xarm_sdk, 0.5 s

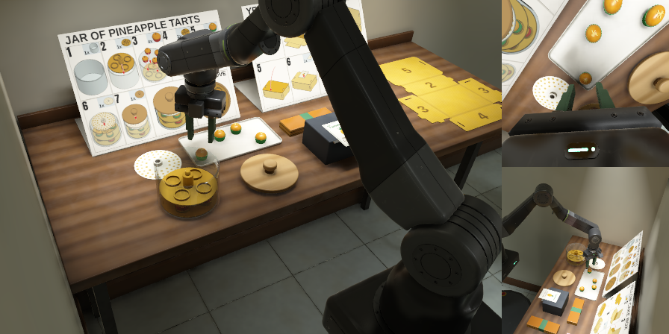R 671 144 73, -1 2 -100, -65 -76 -1, 40. Base. Camera -199 518 739, 67 -40 -63, -48 -87 4
arm.set_servo_cartesian([671.5, 144.2, 73.3, -179.5, 1.0, -40.5])
arm.set_gripper_position(309)
base.move(0.0, 0.0, 0.0)

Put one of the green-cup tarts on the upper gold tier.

arm.set_servo_cartesian([671.6, 143.4, 58.6, -179.9, -0.1, -38.1])
base.move(0.1, 0.0, 0.0)
